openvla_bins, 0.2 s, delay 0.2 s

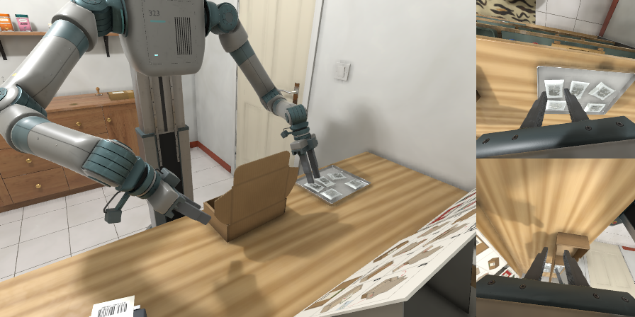R -96 137 649, 52 50 70, -60 -37 71, 40. L 300 77 1034, 30 94 15, 65 -32 69, 44. Base. Camera 567, 2 -89 -45

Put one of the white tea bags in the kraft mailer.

128 128 128 128 128 128 80 128 129 128 128 128 128 88 128 128 128
